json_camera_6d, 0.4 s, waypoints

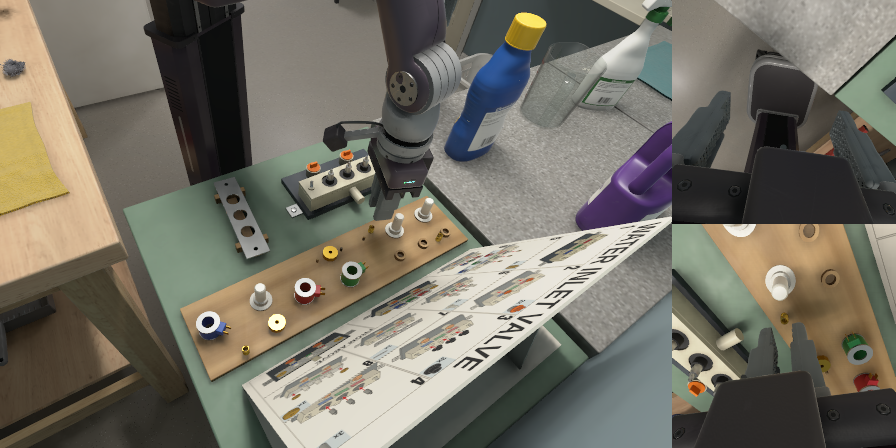R 70 -27 611, -11 60 80, 21 80 -57, 17. L 186 -372 749, -11 60 79, -49 66 -57, 94. Base. Camera 536, 11 -60 -79
{"right": {"position": [0.070, -0.027, 0.611], "rotation": [0.971, -0.105, 0.216, 0.212, 0.796, -0.566], "gripper": 0.017}, "left": {"position": [0.186, -0.372, 0.749], "rotation": [0.866, 0.451, -0.218, -0.488, 0.663, -0.568], "gripper": 0.094}, "base": [0.000, 0.000, 0.000]}

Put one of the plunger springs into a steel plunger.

{"right": {"position": [0.065, 0.003, 0.652], "rotation": [0.970, -0.104, 0.218, 0.213, 0.795, -0.568], "gripper": 0.017}, "left": {"position": [0.187, -0.371, 0.749], "rotation": [0.866, 0.451, -0.218, -0.488, 0.662, -0.569], "gripper": 0.094}, "base": [0.000, 0.000, 0.000]}
